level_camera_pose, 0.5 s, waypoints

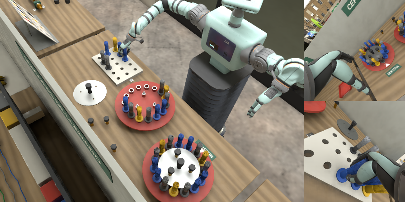R -133 1216 1302, 0 100 0, -88 0 -48, 21, tips 12 23 104, 20 57 105, 5 56 105. L 472 831 592, 0 100 0, 78 0 63, 81, tips 13 10 103, 18 -89 104, 3 -90 105. Base. Camera 1291, 4 80 59, 100 -4 0
R467804576500600500412500452021t500500500i500500500m500500500 L618708398500600500578500563081t500500500i500500500m500500500 B500500500

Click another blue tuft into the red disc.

R467792576500600500412500452003t502519494i499489497m499490497
